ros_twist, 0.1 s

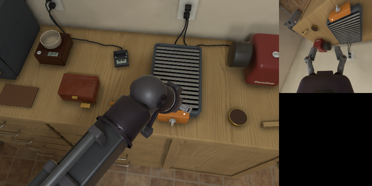R 465 623 298, 41 33 -85, -83 52 -19, 49. Camera 407 356 852, -9 46 -88, 99 14 -3

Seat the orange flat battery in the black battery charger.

twist: {linear: {x: -0.089, y: 0.120, z: 0.039}, angular: {x: -0.53, y: -0.83, z: 0.95}}
gripper: {position: 0.049}
